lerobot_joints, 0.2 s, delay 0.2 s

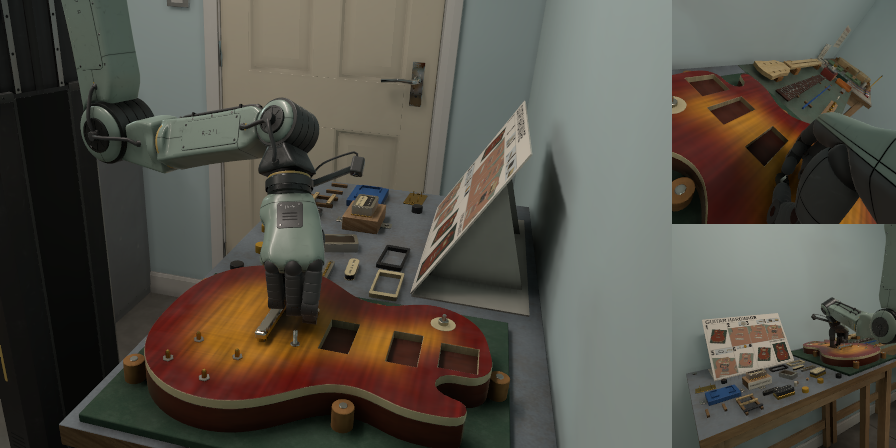R joints 2 1 106 -29 -83 60, 553 -105 60, 8 4 -100, 47 -89 0, 5, tips 23 38 129, 24 71 131, 8 54 86, -14 50 77. Torso joints 779. Base. Camera 891 -732 498, -40 83 -39, 89 45 5
{"j1.pos": 2.1, "j2.pos": 0.7, "j3.pos": 105.5, "j4.pos": -29.5, "j5.pos": -82.7, "j6.pos": 59.6, "grip.pos": 5, "thumb_x.pos": 22.6, "thumb_y.pos": 38.1, "thumb_z.pos": 129.2, "index_x.pos": 24.5, "index_y.pos": 71.5, "index_z.pos": 130.6, "middle_x.pos": 7.9, "middle_y.pos": 53.7, "middle_z.pos": 86.1, "ring_x.pos": -13.7, "ring_y.pos": 49.8, "ring_z.pos": 77.2, "t1.pos": 779.3, "forward.pos": 0.0, "left.pos": 0.0, "turn_left.pos": 0.0}

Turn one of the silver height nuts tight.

{"j1.pos": 2.0, "j2.pos": 0.7, "j3.pos": 105.4, "j4.pos": -29.5, "j5.pos": -82.7, "j6.pos": 59.6, "grip.pos": 9, "thumb_x.pos": 15.4, "thumb_y.pos": 36.4, "thumb_z.pos": 128.3, "index_x.pos": 31.4, "index_y.pos": 74.7, "index_z.pos": 129.8, "middle_x.pos": 7.9, "middle_y.pos": 53.7, "middle_z.pos": 85.8, "ring_x.pos": -13.7, "ring_y.pos": 49.7, "ring_z.pos": 76.4, "t1.pos": 779.2, "forward.pos": 0.0, "left.pos": 0.0, "turn_left.pos": 0.0}
